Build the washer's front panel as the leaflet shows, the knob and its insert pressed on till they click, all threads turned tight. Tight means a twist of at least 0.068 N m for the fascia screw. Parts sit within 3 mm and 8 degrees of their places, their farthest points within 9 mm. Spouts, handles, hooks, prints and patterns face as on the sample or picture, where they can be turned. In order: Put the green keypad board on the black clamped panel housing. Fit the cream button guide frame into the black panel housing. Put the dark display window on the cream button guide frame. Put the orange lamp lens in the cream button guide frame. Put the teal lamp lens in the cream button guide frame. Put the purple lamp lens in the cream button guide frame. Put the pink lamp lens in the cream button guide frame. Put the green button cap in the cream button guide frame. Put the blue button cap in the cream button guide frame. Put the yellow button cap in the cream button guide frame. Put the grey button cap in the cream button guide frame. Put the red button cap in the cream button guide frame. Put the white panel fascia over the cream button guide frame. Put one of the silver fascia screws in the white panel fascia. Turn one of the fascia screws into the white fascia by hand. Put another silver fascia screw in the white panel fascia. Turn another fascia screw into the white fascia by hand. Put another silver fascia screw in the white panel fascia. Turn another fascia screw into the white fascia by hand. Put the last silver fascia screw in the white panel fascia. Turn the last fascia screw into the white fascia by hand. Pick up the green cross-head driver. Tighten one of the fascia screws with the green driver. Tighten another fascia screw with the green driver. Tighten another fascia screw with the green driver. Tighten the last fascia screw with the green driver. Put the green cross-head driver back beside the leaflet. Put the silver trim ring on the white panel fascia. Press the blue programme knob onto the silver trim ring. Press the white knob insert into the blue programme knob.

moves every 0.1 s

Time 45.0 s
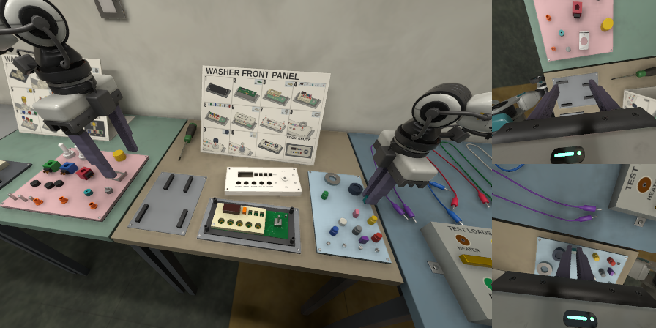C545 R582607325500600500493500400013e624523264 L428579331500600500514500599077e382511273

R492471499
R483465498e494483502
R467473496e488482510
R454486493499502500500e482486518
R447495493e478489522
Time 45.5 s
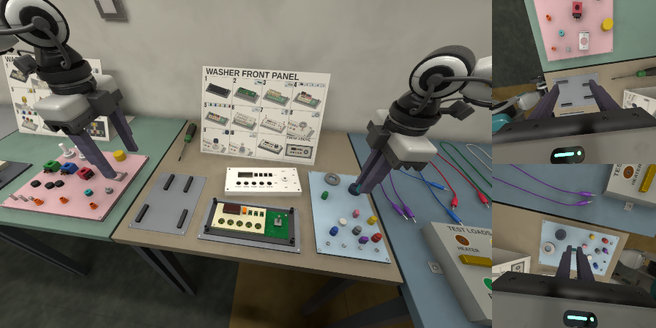C545 R569593323500600500491500400013e619515268 L428579331500600500514500599077e382511273

R446499493500501501500e474490524
R446500492500501501500
R446500493500502501500
R446500493
R446500493500501501500
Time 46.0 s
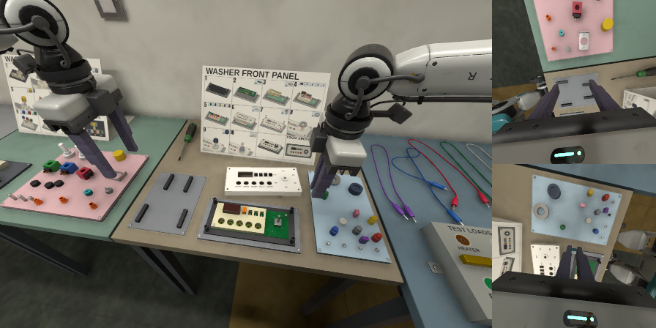C545 R539593319500600500489500401013e602511282 L428579331500600500514500599077e382511273

R446500493501502501500e459493521
R446501493e457492518
R447502493500501500500
R451506494500502500500
R464514496
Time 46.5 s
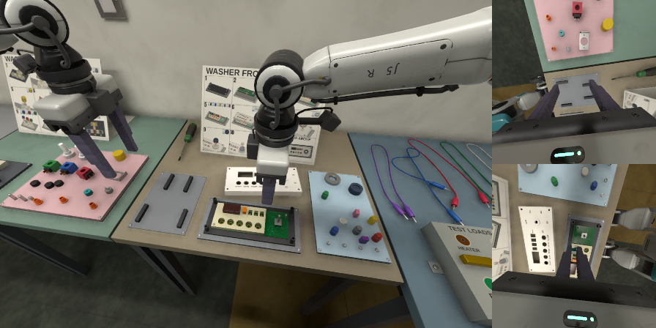C545 R513593316501600500486500401013e579508292 L428579331500600500514500599077e382511273

R477520497
R489518499
R497512500500500501500
R500506500
hold
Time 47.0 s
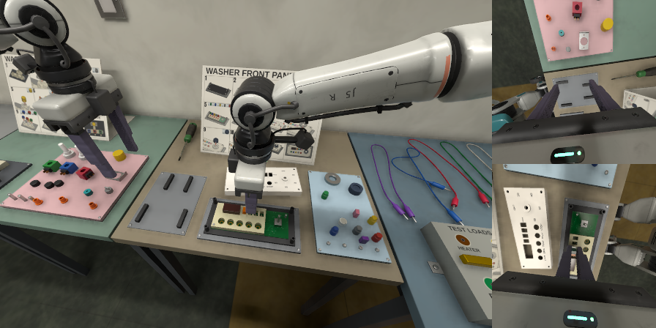C545 R504601315500600500485500401013e573512295 L428579331500600500514500599077e382511273

hold
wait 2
R500501500
R500503500
R500505500
R500505500
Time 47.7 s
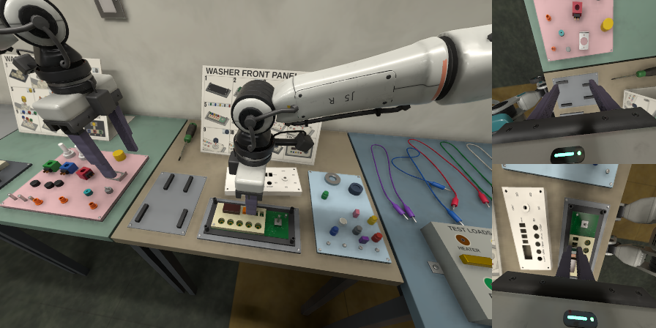C545 R504603315500600500485500401013e573513295 L428579331500600500514500599077e382511273

R500505499
R500505499
R500505500
R500505501
R500503501500500500510
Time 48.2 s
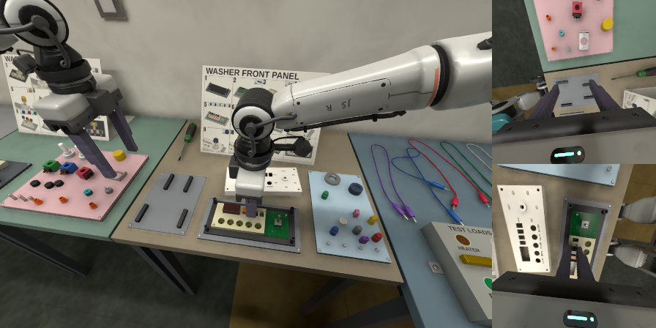C545 R504606315500600500485500401013e573514295 L428579331500600500514500599077e382511273

R500501500500500500507
hold
hold
hold
hold
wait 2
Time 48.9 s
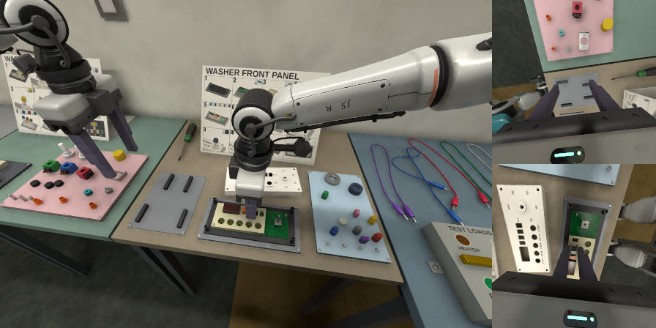C545 R504606314500600500485500401020e573514295 L428579331500600500514500599077e382511273

R500493500
R502486499500501500500
R512480497500506500500
R523479494500513500500
R534484491500524500500e531481484
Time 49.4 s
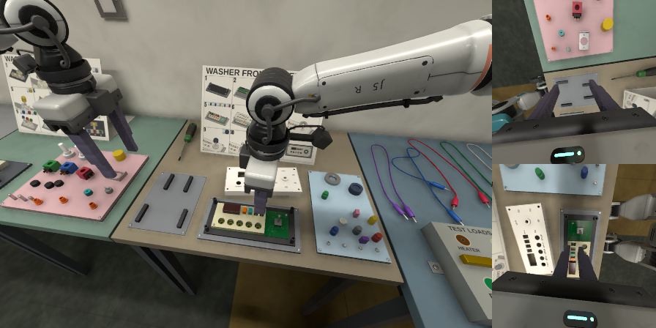C545 R511597313500600501471500404020e578510292 L428579331500600500514500599077e382511273

R541493488500533500500
R547498486500537500500
R550500486499538500500
R551500486499538500500
R551500486499537499500
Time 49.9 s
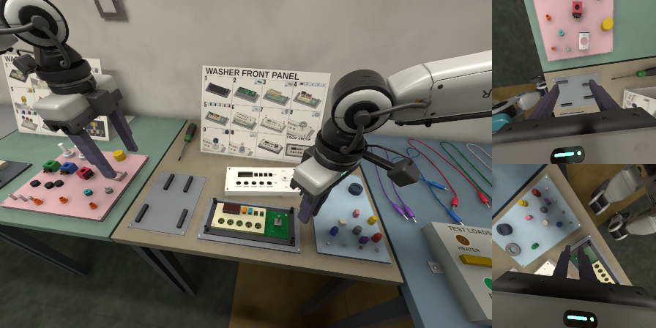C545 R537596305499600501416499445020e601504279 L428579331500600500514500599077e382511273

R551500485499537499500e539498465
R550500486500537499500e540507464
R546501487500537499500e539517465
R541502488499534499500e533522469
R533504491499525499500e525522475
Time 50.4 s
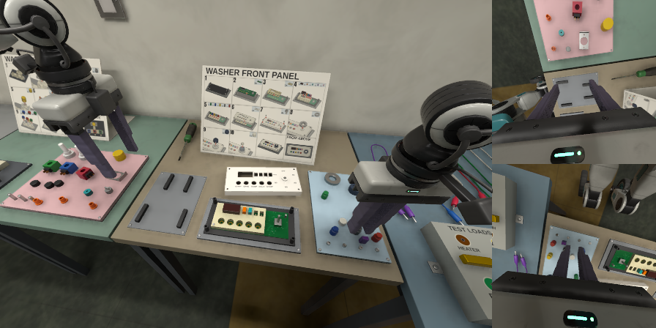C545 R561597298499600500400499509020e622511260 L428579331500600500514500599077e382511273

R524506494500516499500e518518481
R514508497500508499500e510512490
R507508499e504508497
hold
R501501500
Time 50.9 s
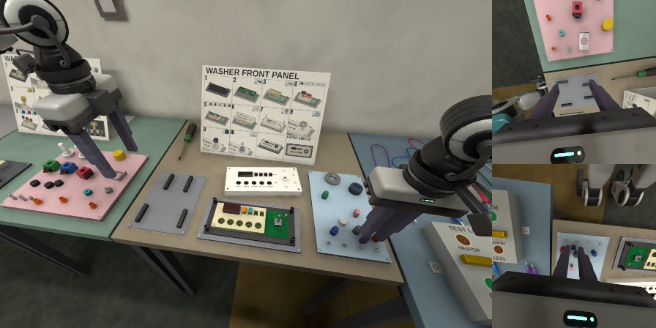C545 R567600296500600500402500519020e628517254 L428579331500600500514500599077e382511272

R500500500
hold
hold
R500504500500498500500
R500509500500496500500
R501512500500495500500
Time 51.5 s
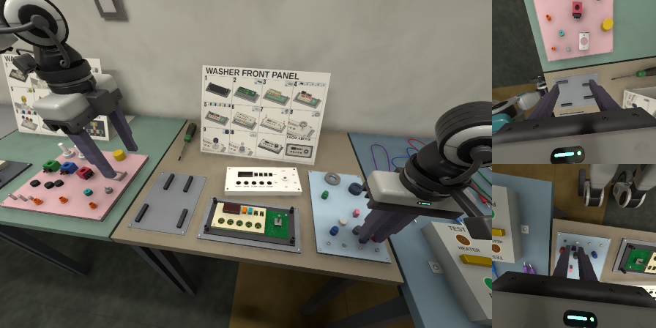C545 R567602297500600500401500515020e628518255 L428579331500600500514500599077e382511273

R501513500500496500500
R500513500
R500510500
R500505500e501506501
hold
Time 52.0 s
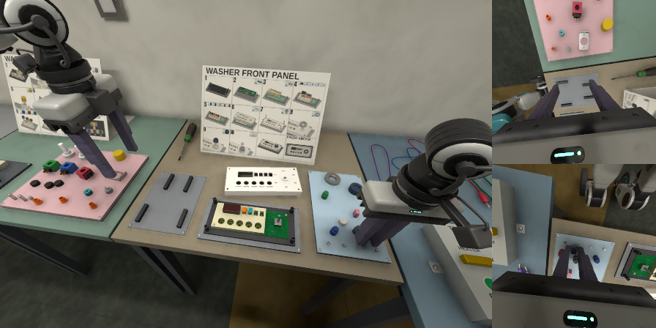C545 R567607296500600500401500513020e628520256 L428579331500600500514500599077e382511273

hold
R500500500500500500490
hold
R500501500
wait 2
R500501501500500500497
R500501501500500500497
R500501500500500500497
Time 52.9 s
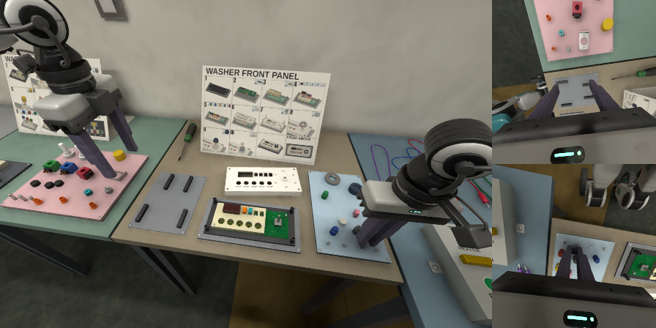C545 R567607297500600500401500513013e628521256 L428579331500600500514500599077e382511273

R500501500500500500497
R500501500500500500506
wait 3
R500493500
R499484500
R493472502500498500500
R484465504500494500500
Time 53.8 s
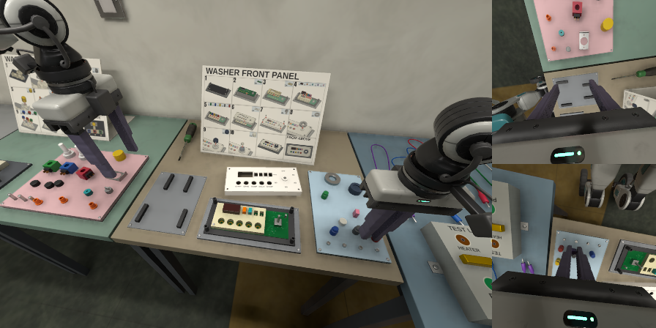C545 R565598297500600501401500510013e628519256 L428579331500600500514500599077e382511273

R472472508499481500500
R463485511499468500500e474481532
R455495513500462500500e467485538
R449499515501461501500e461491540
R447501515500460501500e458495539
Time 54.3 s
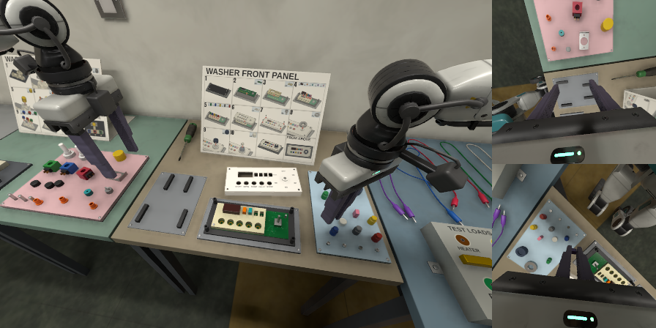C545 R542593304501600500413501450013e612510273 L428579331500600500514500599077e382511273

R447500516500460501500
R447500515501461501500
R448501515501461501500
R453503514500461501500
R461507512500464501500
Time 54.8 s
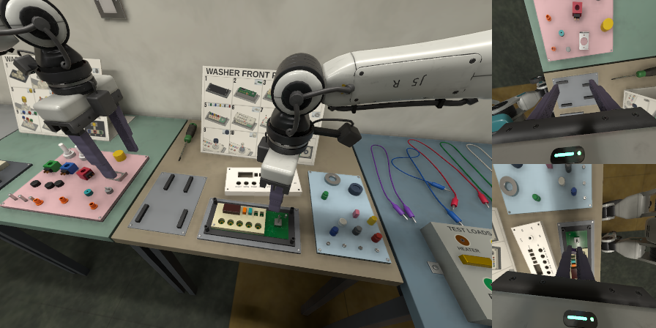C545 R515594312500600499470499405013e588512290 L428579331500600500514500599077e382511273

R471514509501477501500
R480519507501490500500
R490518504
R497513501500499501500
R500507500
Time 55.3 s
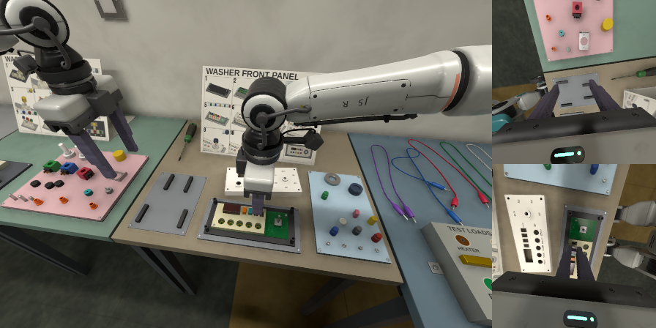C545 R507602314500600500486500401013e578518295 L428579331500600500514500599077e382511273

R501502500
Re499496499
hold
hold
hold
R500501500
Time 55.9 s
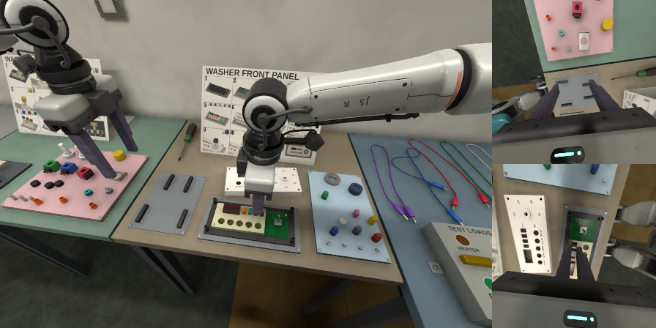C545 R507602314500600500485500401013e578517295 L428579331500600500514500599077e382511273

R500503500
R500504500
R500505500
R500505500
R500505501
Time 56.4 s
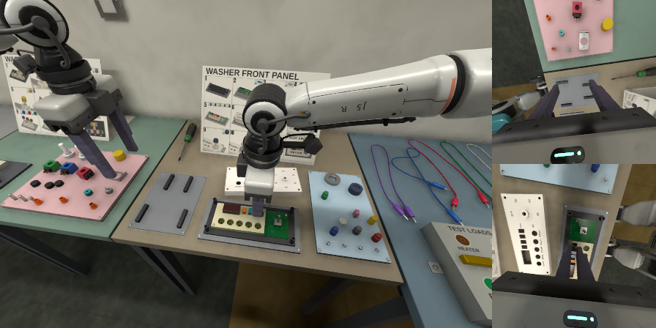C545 R507604314500600500485500401013e578518295 L428579331500600500514500599077e382511273

R500505501
R500505500
R500503499501500500510
R500501499501500500507
R500500500500500500500
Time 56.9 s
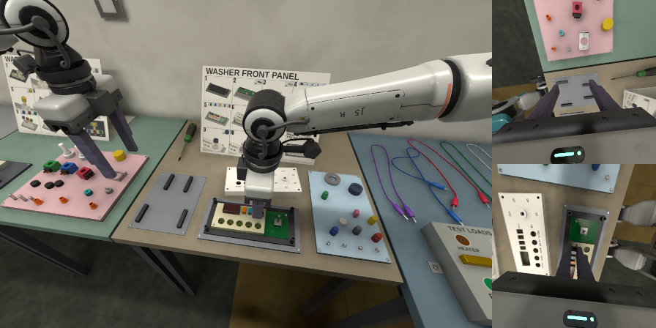C545 R508606314500600501485501401013e578519296 L428579331500600500514500599077e382511273

hold
hold
hold
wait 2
R500493500
R503485500
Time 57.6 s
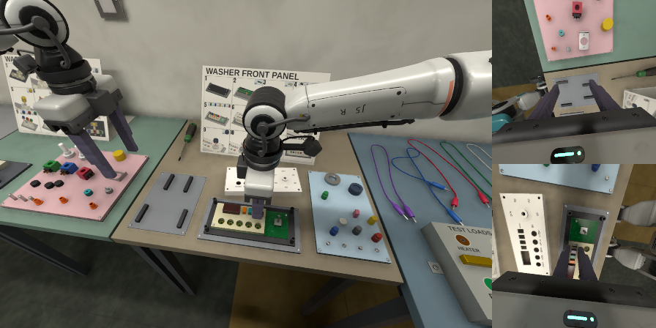C545 R507605314500600500486500401020e578519295 L428579331500600500514500599077e382511273

R516478500500502500500
R532477501500503500500
R545485500500504500500
R552494500500505500500
R554499500499506499500
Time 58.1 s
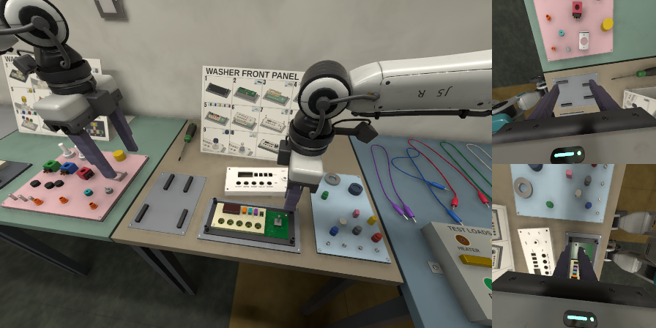C545 R529596314499600501478501402020e596515288 L428579331500600500514500599077e382511273

R555500500499505499500e541501474
R555501500500505499500e539502471
R554500500500505500500e537505469
R553501500500505499500
R551501500500506499500
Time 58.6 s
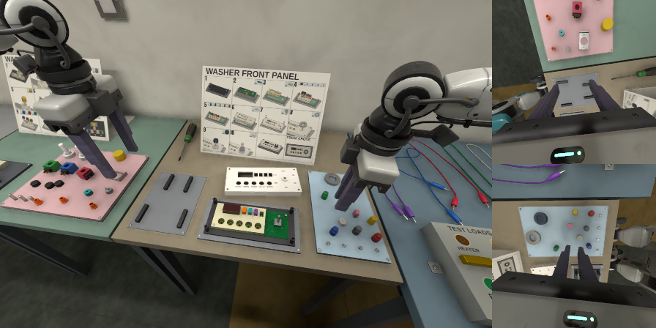C545 R555596314499600501470501405020e617518271 L428579331500600500514500599077e382511273

R543503500499505499500
R534506501499503499500
R520508501500502499500
R509508500
R502505500
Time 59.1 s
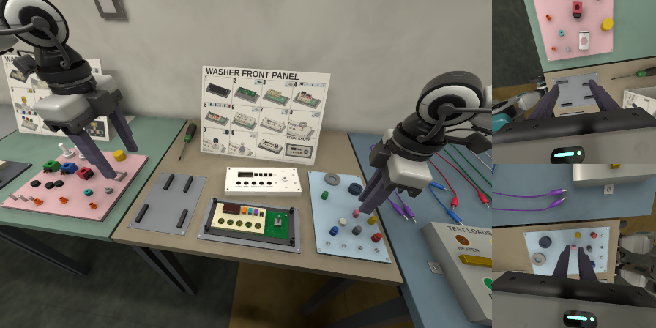C545 R571599314500600500464500407020e625522262 L428579331500600500514500599077e382511273

R500502500
hold
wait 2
R499504500500497500500
R500509500500495500500
R500513500500495500500
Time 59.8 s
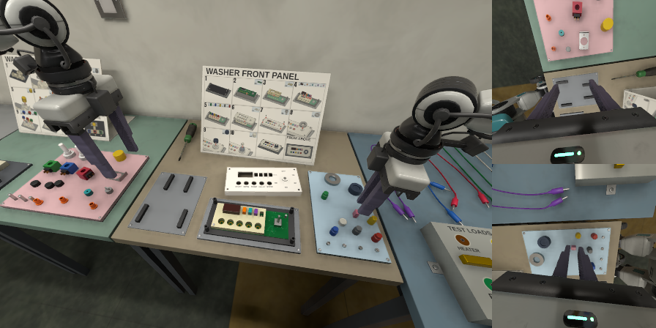C545 R571602314500600500468500405020e625523263 L428579331500600500514500599077e382511273

R500514501500497500500
R500512500500498500500
R500510500
R500506500
hold
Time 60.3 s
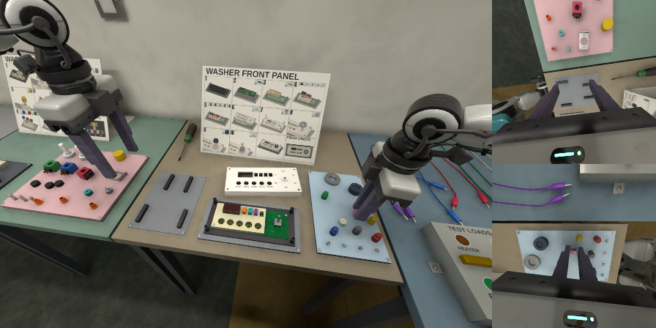C545 R571607314500600500471500404020e625525264 L428579331500600500514500599077e382511273

hold
R500500500500500501490
hold
R500500500500500500500
hold
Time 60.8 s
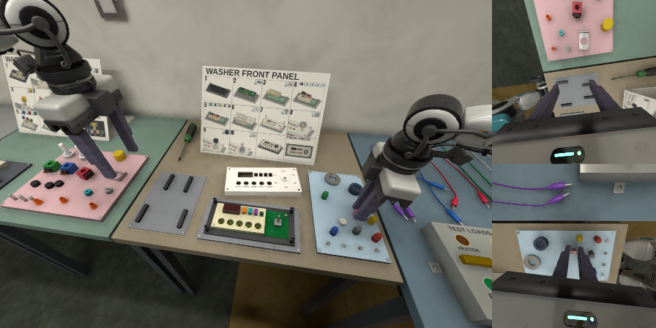C545 R571607314500600500471500404020e625526264 L428579331500600500514500599077e382511273

R500500500
hold
hold
R500500500500500500497
R500500500500500500497
R500500500500500500497
R500500500500500500506
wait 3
R500494500e499493499
R499486500e499492499
R495473500e498491500
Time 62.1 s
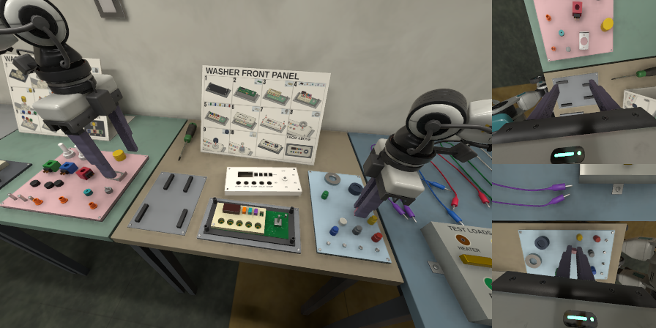C545 R571604314500600501471500404013e625523263 L428579331500600500514500599077e382511273

R488466499e494487504
R472472500500498500500e486484514
R458483500500497500500
R451493499499496500500
R449498499499496500500
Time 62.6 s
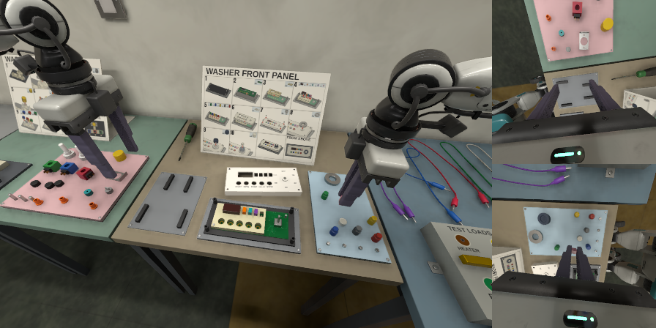C545 R554593314500600500475500403013e616516272 L428579331500600500514500599077e382511273

R449500500500497501500
R449500499501497501500e464492526
R449500499501496501500e461491524
R450501500500496500500
R452504500500496501500
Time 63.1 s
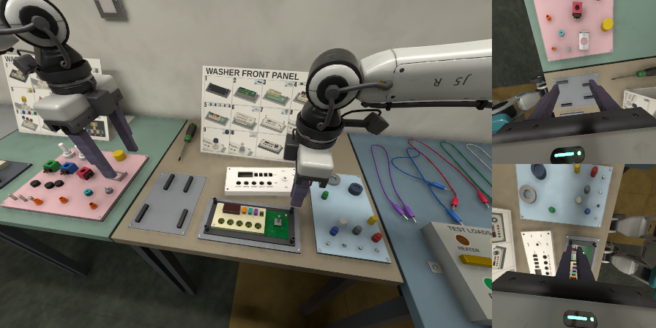C545 R529592314501600500481500402013e595513287 L428579331500600500514500599077e382511273

R456508499500496501500
R468514499
R481519500
R492517500
R498512500
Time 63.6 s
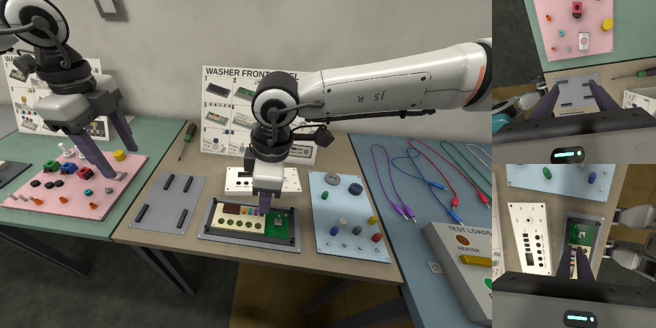C545 R511599313500600500485500401013e582516294 L428579331500600500514500599077e382511273

hold
hold
R500500501
hold
hold
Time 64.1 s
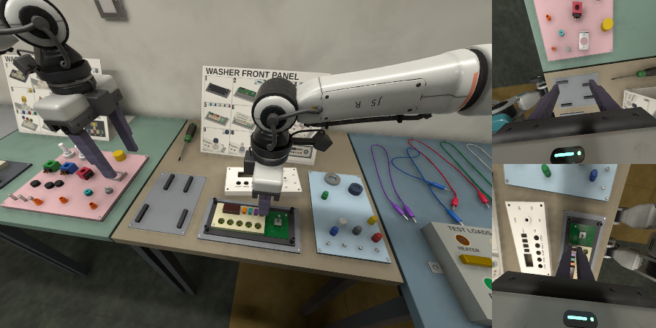C545 R511601314500600500485500401013e582517294 L428579331500600500514500599077e382511273

hold
R500501499
R500503500
R500505500
R500505500
R500505500
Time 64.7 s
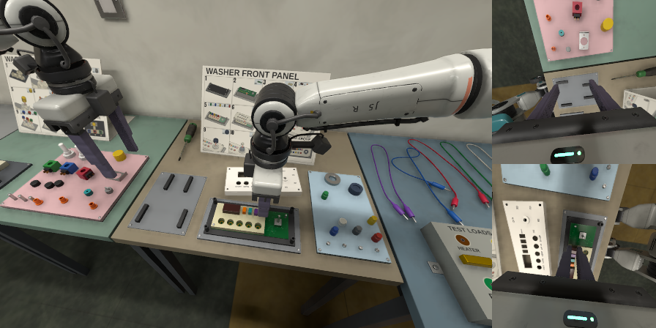C545 R511603314500600500485500401013e581518294 L428579331500600500514500599077e382511273

R500505500
R500505500
R500504500
R500503500500500500510
R500501500500500500507
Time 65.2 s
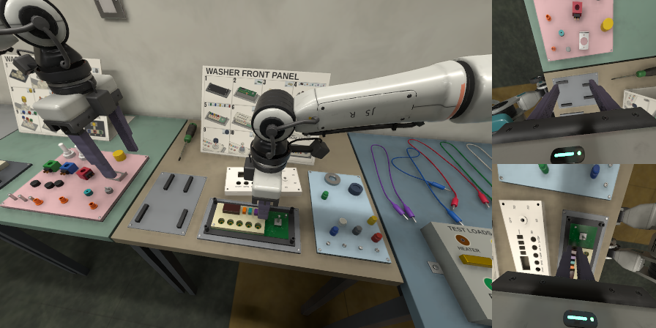C545 R511606313500600500485500401013e581519295 L428579331500600500514500599077e382511273

hold
R500500500
hold
hold
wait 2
R500493500
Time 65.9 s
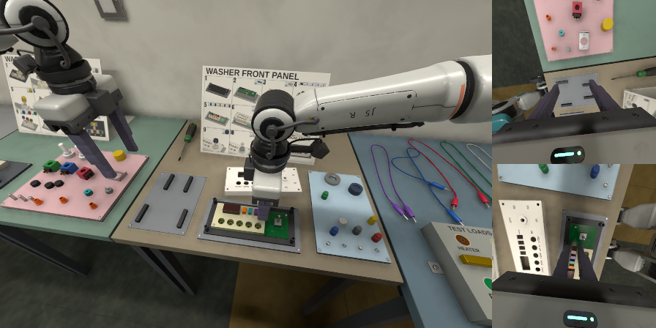C545 R511606313500600500485500401020e581519295 L428579331500600500514500599077e382511273

R502486501
R513480504
R526479508e522488489
R537485513
R544493516
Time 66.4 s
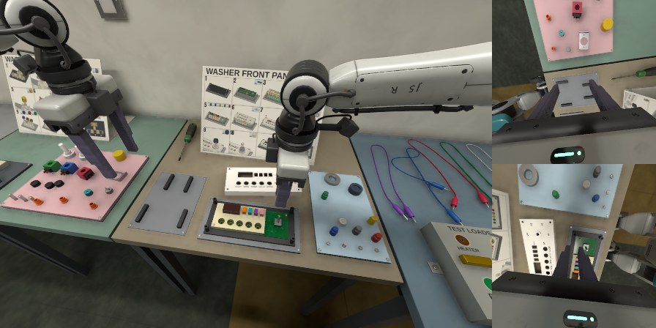C545 R523596318500600500485500401020e590515290 L428579331500600500514500599077e382511273

R547498517
R548500517
R546501516
R543501515
R536503512e518502487
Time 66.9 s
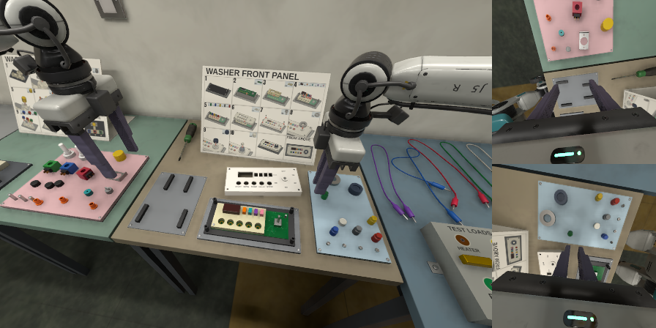C545 R548597326499600500485500401020e606518282 L428579331500600500514500599077e382511273

R528505509
R516506506
R507506503
R502504501
hold
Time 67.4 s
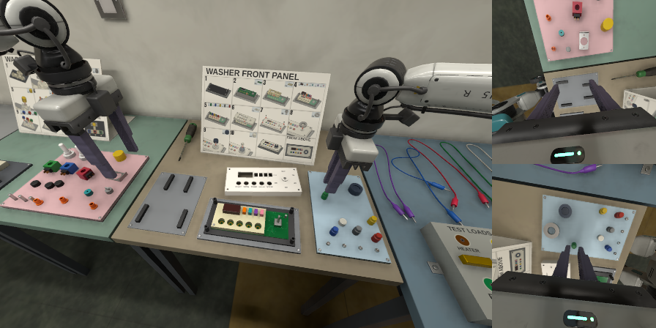C545 R554599329500600500485500401020e610520279 L428579331500600500514500599077e382511273

hold
hold
R500500500
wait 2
R500505500
R500510500
R500514500
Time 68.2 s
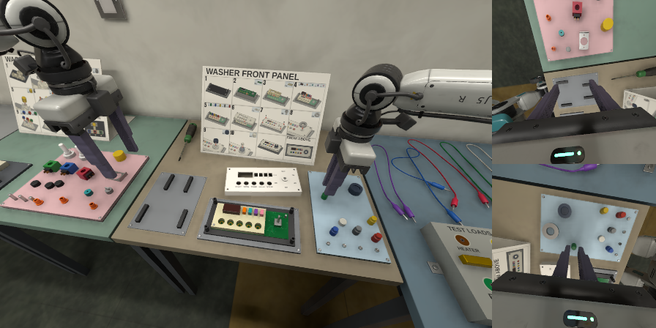C545 R554602329500600500485500401020e610521280 L428579331500600500514500599077e382511273

R500514500
R500511500
R500508500
R500504500
hold
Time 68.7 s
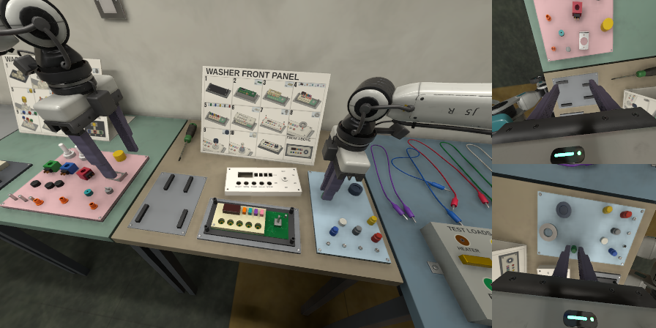C545 R554607328500600500485500401020e610523280 L428579331500600500514500599077e382511273

hold
R500500500500499500489
hold
hold
hold
hold
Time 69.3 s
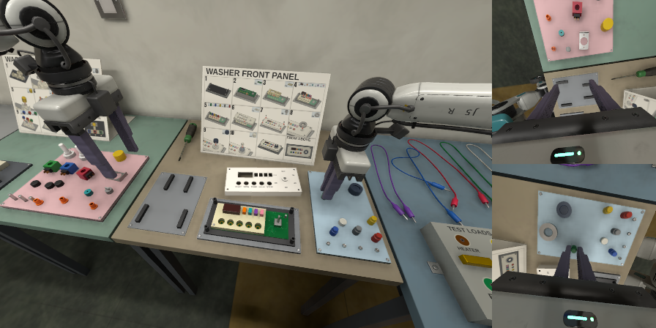C545 R554607328500600500486500401012e610523280 L428579331500600500514500599077e382511273

hold
hold
hold
R500494500
R499486500
R495473499
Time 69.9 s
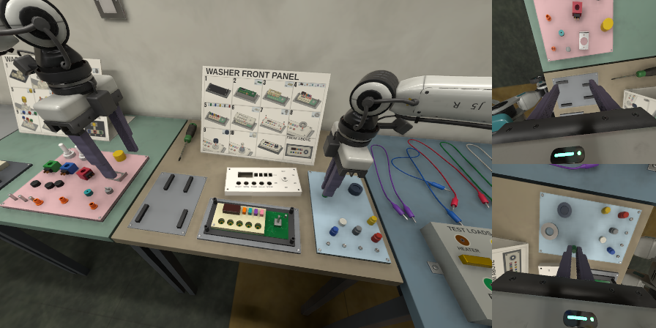C545 R554604328500600500486500401011e610522280 L428579331500600500514500599077e382511273

R488466496
R473472492
R459483488500500500500e478485512
R452492486e472487515
R451498486e469492517
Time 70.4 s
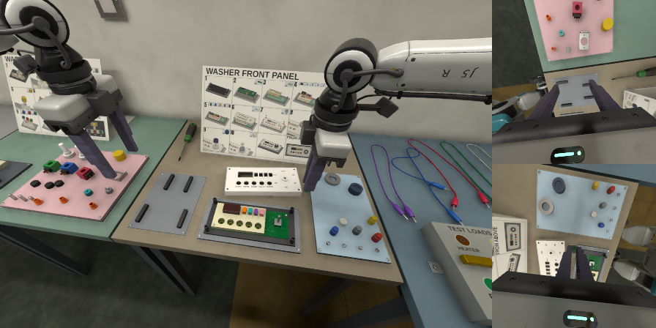C545 R535591323500600500486500401011e601514284 L428579331500600500514500599077e382511273

R450500486e467495517
R450500486e465495516
R451500486e463496514
R451500486
R451500486
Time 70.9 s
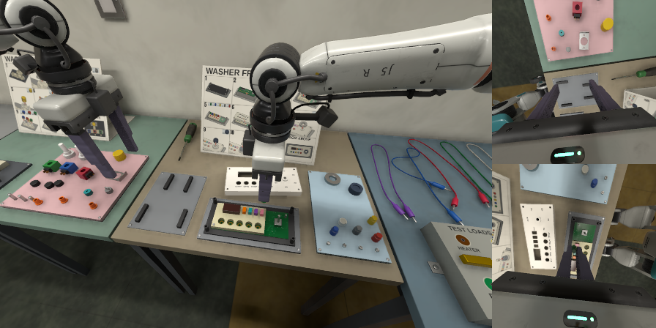C545 R508591315501600500486500401011e581512293 L428579331500600500514500599077e382511273

R451501486
R452504487
R457508488
R469514491
R481519495
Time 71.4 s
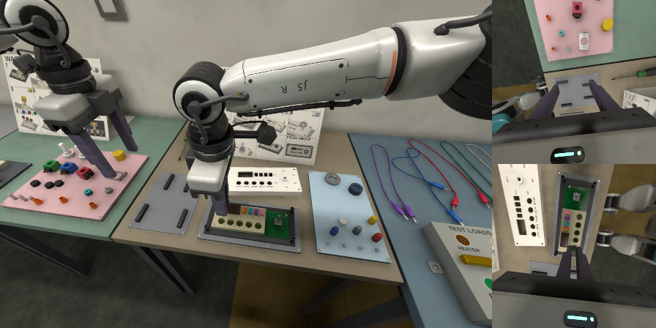C545 R486596309501600500486500401011e560514296 L428579331500600500514500599077e382511273

R492517498
R498512499
R500506500
hold
hold
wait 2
